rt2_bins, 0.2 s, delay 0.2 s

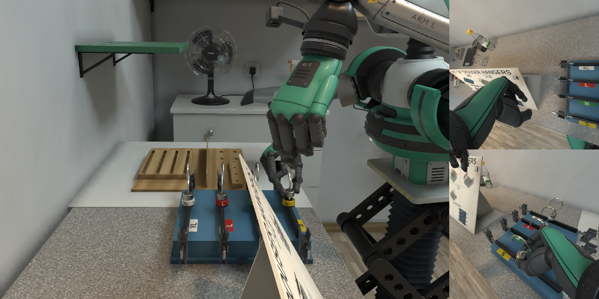R 379 189 101, -19 54 -82, 95 31 -2, 7, tips 15 31 124, 16 62 125, 7 45 63, -10 43 56, -22 41 51. L 421 420 255, -26 -22 -94, -73 -60 34, 9, tips 15 -30 124, 16 -64 126, 7 -44 75, -10 -40 66, -22 -39 60. Base. Camera 553 926 421, -4 -95 -30, -100 4 2

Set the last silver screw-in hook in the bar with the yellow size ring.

0 128 128 127 128 128 126 255 128 129 128 128 128 128 128 128 128 128 128 128 127 128 127 128 128 128 128 128 128 232 128 128 128 128 128 128 128 128 128 128 128 128 128 128 128 128 128 128
